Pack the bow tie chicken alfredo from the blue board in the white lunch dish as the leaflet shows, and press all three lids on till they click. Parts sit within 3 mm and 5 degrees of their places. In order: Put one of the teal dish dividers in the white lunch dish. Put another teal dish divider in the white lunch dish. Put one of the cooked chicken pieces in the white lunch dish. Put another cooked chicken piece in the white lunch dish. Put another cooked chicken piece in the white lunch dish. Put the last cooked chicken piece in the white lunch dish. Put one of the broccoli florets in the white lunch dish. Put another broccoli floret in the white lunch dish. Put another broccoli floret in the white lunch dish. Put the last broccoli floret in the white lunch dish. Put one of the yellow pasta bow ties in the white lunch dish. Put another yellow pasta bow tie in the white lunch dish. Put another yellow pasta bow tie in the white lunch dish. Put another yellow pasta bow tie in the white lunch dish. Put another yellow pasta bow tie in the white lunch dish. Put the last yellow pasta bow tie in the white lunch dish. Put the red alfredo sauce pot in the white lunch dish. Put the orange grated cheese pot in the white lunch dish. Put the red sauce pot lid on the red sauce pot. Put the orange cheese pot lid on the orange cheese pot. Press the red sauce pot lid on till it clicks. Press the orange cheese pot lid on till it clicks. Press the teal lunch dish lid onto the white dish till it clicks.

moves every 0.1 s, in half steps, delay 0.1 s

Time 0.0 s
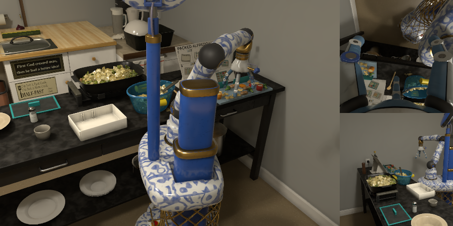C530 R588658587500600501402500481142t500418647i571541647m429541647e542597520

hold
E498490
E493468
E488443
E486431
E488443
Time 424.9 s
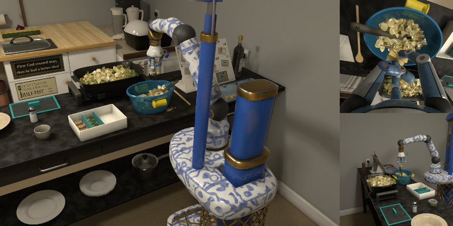C530 R475662635500600499404500471023t500528601i514505646m486505646e509592561

B492540556
B494537551
B495532543
R500500500 B496526536
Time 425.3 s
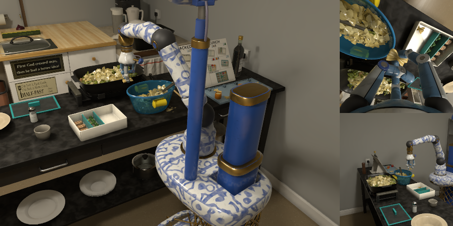C530 R445661609500600500410500456023t500528601i514505646m486505646e492592542

B497519527
B498512517
B499506508
hold
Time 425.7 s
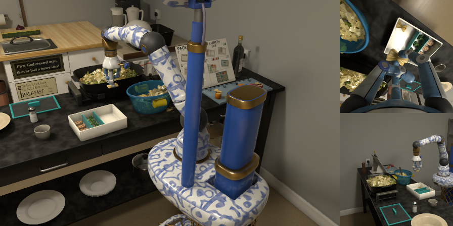C530 R434662596500600500413500450023t500528601i514505646m486505646e487592535

hold
hold
hold
R496534491490498494500
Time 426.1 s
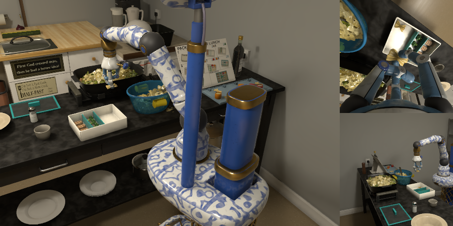C530 R434662596500600500413500450023t500528601i514505646m486505646e487592535

R493568480475496488500
R489592475465492481500
R488598473458490477500
R486602472455490475500
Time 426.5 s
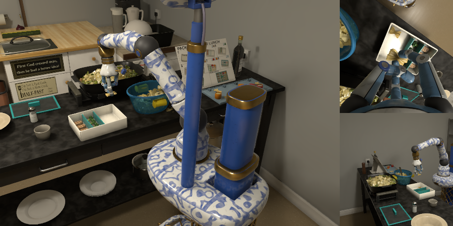C530 R432676591511598481416499446023t500528601i514505646m486505646e476603544

R487598474458492477500
R490580476470494484500
R494556483481498489500
R499528490
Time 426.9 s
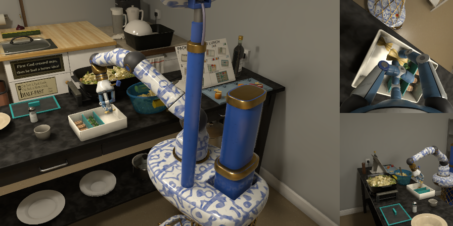C530 R430694585527587458418498442023t500528601i514505646m486505646e467621554

R499510497497500501500
hold
hold
hold
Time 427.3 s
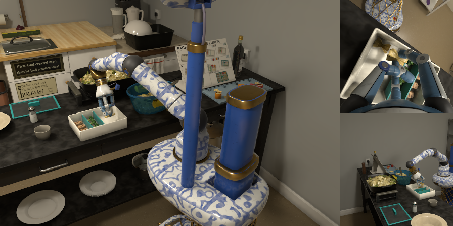C530 R430697585528585456418497442023t500528601i514505646m486505646e466622555

hold
hold
R498500499
hold
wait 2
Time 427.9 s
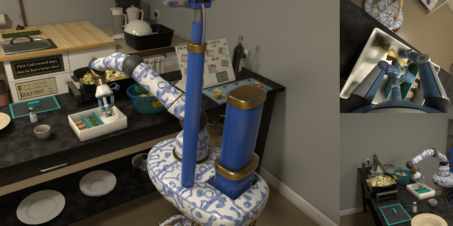C530 R430697584528585456418497442023t500528601i514505646m486505646e466622555

R496530495503500499500e489510491
R491558491504498500500e481518489
R491560491e485520494
R497542496e491516500
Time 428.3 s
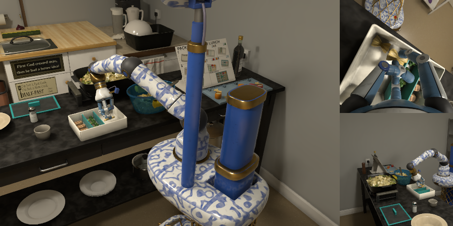C530 R429705583528586458419498442023t500528601i514505646m486505646e464625554

R503528495
R505518491
R503508495
R503502499
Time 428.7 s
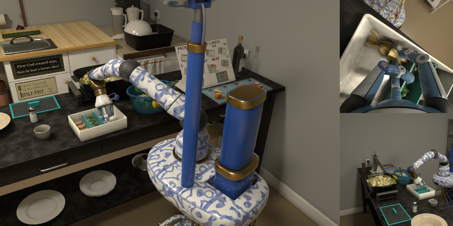C530 R429710582528586458419498442023t500528601i514505646m486505646e463626553

hold
hold
hold
Rt500499500i503502500m497502500
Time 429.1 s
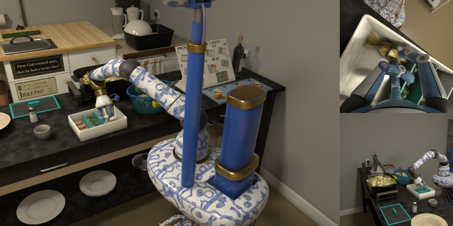C530 R429710582528586458419498442023t500528601i514505646m486505646e463626553

hold
Rt500499499
Rt500500498i503502500m497502500
Rt500500499i503502500
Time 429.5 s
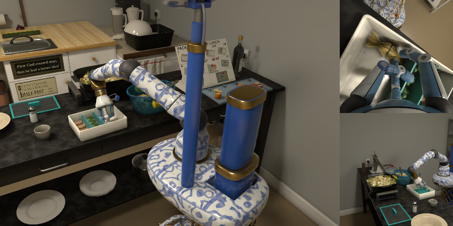C530 R429710582528586458419498442027t500527600i517507646m483506646e463625553

Ri503502500m498503499
Rt500500501
Rt500501502m498504500
Rt500501503i501501500m496505501
Ri502501501m495506502
Ri503501501
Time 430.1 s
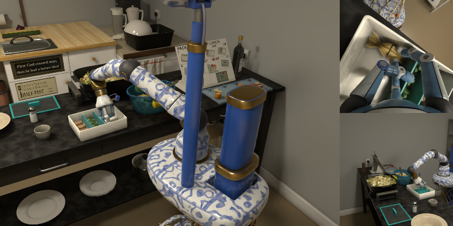C530 R430710582528586458419498442031t500528602i520509645m481508645e463625553

Ri504501501m497505502
Rt500500499i505502501m496505501
Ri504502500m497504500
hold
hold
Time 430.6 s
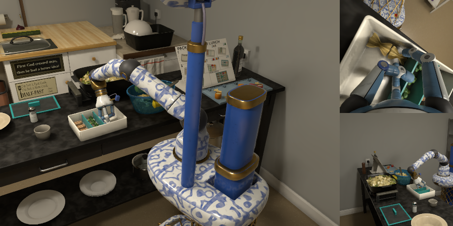C530 R430710582528586458418498442035t500528602i521511645m478511646e463625553

Rt500500501i504501500
Ri504501501
Ri505501502
Rt500500499i504500502
Ri503499501
Ri503499501
Rt500500501i503498501
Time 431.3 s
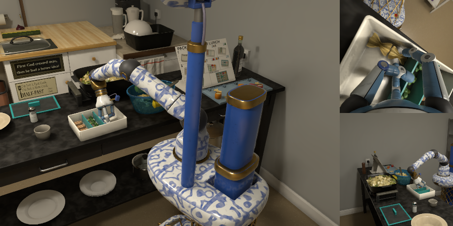C530 R430710582528586458418498442036t500529602i522510646m477511646e463626553

Rt500500501
Ri503498500
Ri502502501m500506502
Rt500500499i502504501m501505501
Ri502507501m502504501
Ri502507501
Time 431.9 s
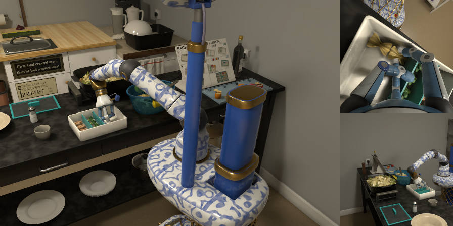C530 R430710582528586458418498442036t500529602i522512647m478512646e463626553

Rt500500501i501506501
Ri501502501
Ri500497500m501503500
Ri499493499
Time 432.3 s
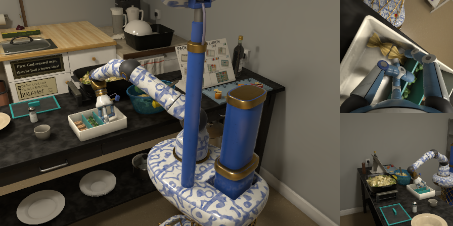C530 R430710582528586458418498442038t500529603i522517648m479512647e463626553

hold
Rt500500499i500497499
hold
Ri500501500
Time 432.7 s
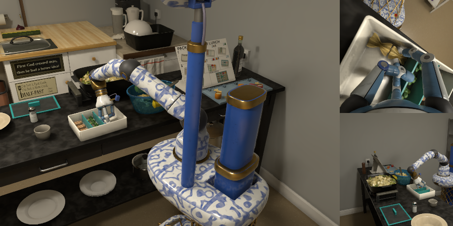C530 R430710582528586458418498443036t500529602i521511646m479513647e463625553

hold
R497494496
R497468498
R493440501503498502500
R481430505520498513500
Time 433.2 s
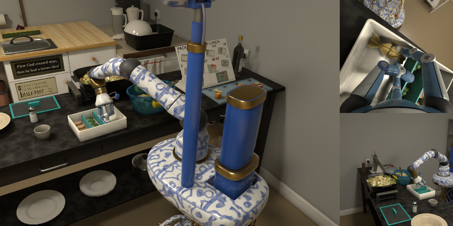C530 R429704582527587458418498442036t500529602i521512646m480514647e464622552

R469440510537498525500
R463458514547498531500t500500501
R459478516549498532500
R462490515541498525500
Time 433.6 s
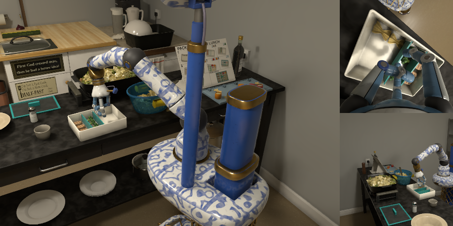C530 R421696586509599486419499441036t500529603i521512646m480515647e470607540

R470494513529500518500
R482496508516500509500
R494498503
R500500500502500501500
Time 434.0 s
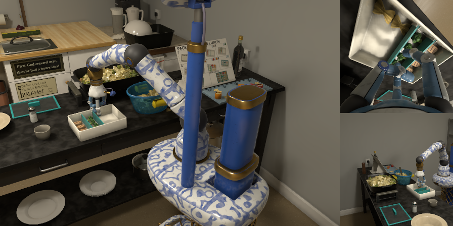C530 R416695588501600500419500441036t500529603i521512646m480515647e471604536

hold
hold
hold
hold
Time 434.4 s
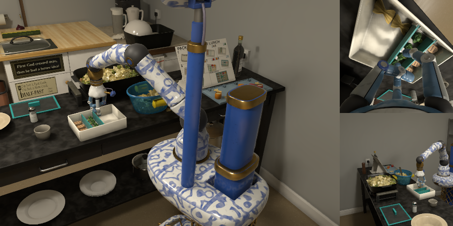C530 R416695588500600500419500441036t500529603i521512646m480515647e472603536

hold
R500502500
hold
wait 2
R514478512500520500500e503496495
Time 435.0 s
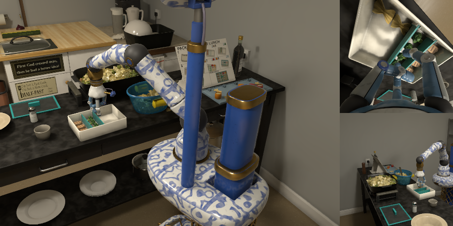C530 R416695588500600500419500441036t500529603i521512646m480515647e472603536

R527458526500540500500
R533448532500554500500
R533448535500562500500
R533452532501564498500
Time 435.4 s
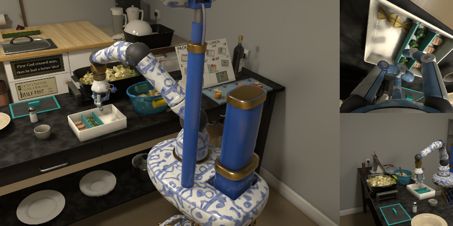C530 R422687593500600500405500468036t500529603i521512646m480515647e474601535

R531454531501564498500
R529456530500566500500
R529456530500566500500
R530454528501566498500e502500501
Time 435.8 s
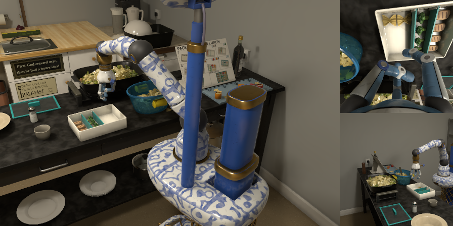C530 R428677600499600500401500515036t500529603i521512646m480515647e477599536

R532452529501566498500e499500502
R531452531500564500500
R532452534500558500500
R528460527501544498500
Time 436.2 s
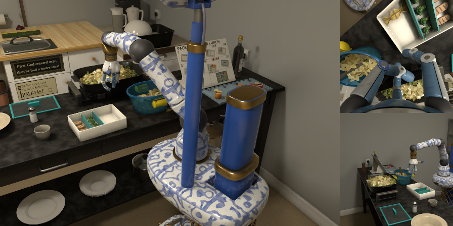C530 R435667606500600500419500559036t500529603i521512646m480515647e477599537

R521468521501530498500
R510484510500514500500
hold
hold
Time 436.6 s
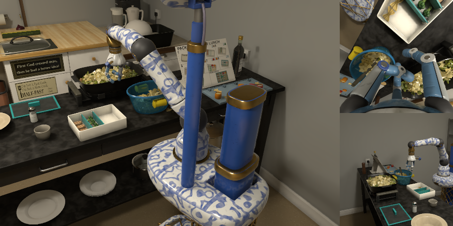C530 R438662610500600500432500573036t500529603i521512646m480515647e478599539

R500498500
hold
hold
hold
Ri497498500m502495500
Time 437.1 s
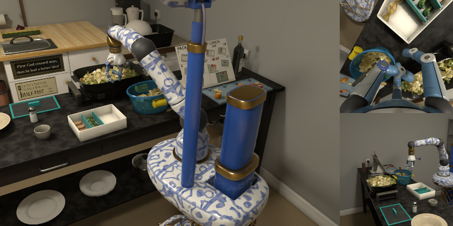C530 R438661610500600500431500573036t500529603i521512646m480515647e478599539

hold
hold
hold
hold
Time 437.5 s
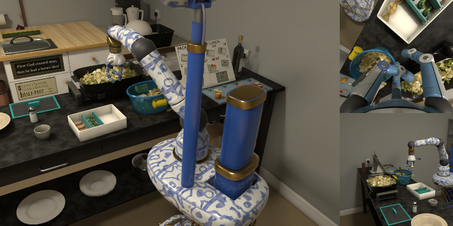C530 R438661610500600500431500573031t500529603i518510646m482511647e478599539

hold
hold
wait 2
B500499499
B500494495
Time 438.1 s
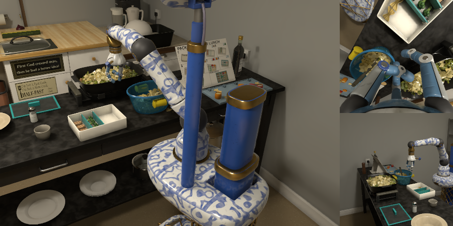C530 R438661610500600500432500573031t500529603i518510646m482510647e478599539

B501486489
B502477483
B502470478
B502464473
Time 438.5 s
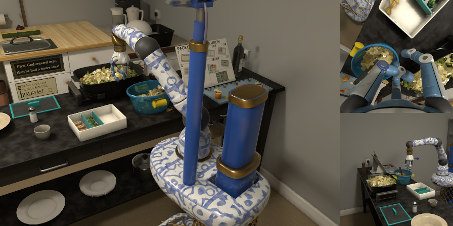C530 R449661621500600500435500576031t500529603i518510646m482510647e486599548

B502457467
B502451462
R502500501 B502446458
B502442455
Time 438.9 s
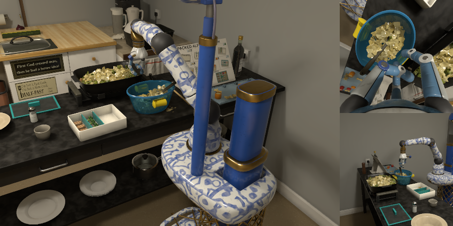C530 R473661641500600500442500582031t500529603i518510646m482510647e505599568

B502437452
B502435451
B502433449
B502431448
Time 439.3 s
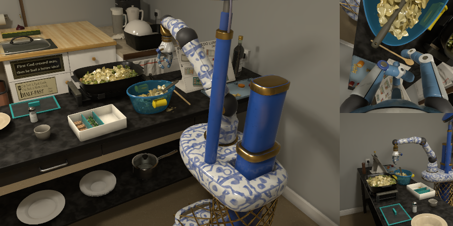C530 R512661667500600500454500589031t500529603i518510646m482510647e535599591

B502432448
B501433449
B501435450
B502438452
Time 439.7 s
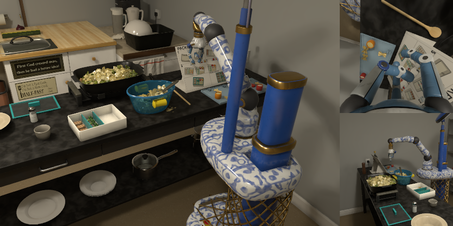C530 R558661689500600500468500595031t500529603i518510646m482510647e569599610

B502441455
B502444457
B502450462
B502456466
